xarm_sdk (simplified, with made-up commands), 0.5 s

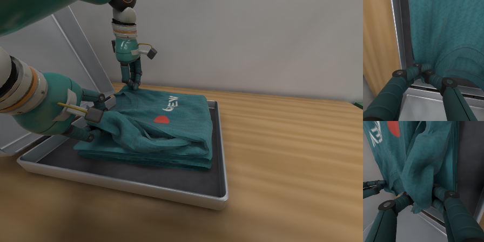R 410 230 92, 65 8 -76, -76 13 -64, 3, tips 0 -16 145, 12 4 146, -12 4 146. L 605 240 111, 14 15 -98, -99 4 -13, 0, tips 0 -1 144, 12 7 141, -12 -10 148. Base. Head 8 34. Camera 196 12 261, 82 12 -56, 14 -99 0
right.set_servo_cartesian([409.5, 229.7, 91.6, -140.0, 8.1, -92.8])
right.set_gripper_position(22)
right.move_thumb(0.0, -16.1, 145.1)
right.move_index(11.5, 4.5, 146.3)
right.move_middle(-11.5, 4.2, 145.9)
left.set_servo_cartesian([605.2, 239.8, 110.6, -172.2, 8.7, -90.9])
left.set_gripper_position(0)
left.move_thumb(0.0, -1.3, 143.9)
left.move_index(11.5, 7.4, 141.4)
left.move_middle(-11.5, -9.7, 148.5)
base.move(0.0, 0.0, 0.0)
head.move(8.1, 34.1)

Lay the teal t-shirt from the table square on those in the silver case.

right.set_servo_cartesian([405.1, 231.2, 90.4, -140.0, 8.4, -92.5])
right.set_gripper_position(0)
right.move_thumb(0.0, -1.2, 138.8)
right.move_index(11.5, -6.7, 141.1)
right.move_middle(-11.5, -5.9, 140.9)
left.set_servo_cartesian([605.1, 240.8, 109.7, -172.2, 8.8, -91.0])
left.set_gripper_position(4)
left.move_thumb(0.0, -27.7, 125.1)
left.move_index(11.5, 19.3, 133.8)
left.move_middle(-11.5, 19.5, 132.6)
base.move(0.0, -0.1, 0.0)
head.move(8.2, 34.1)
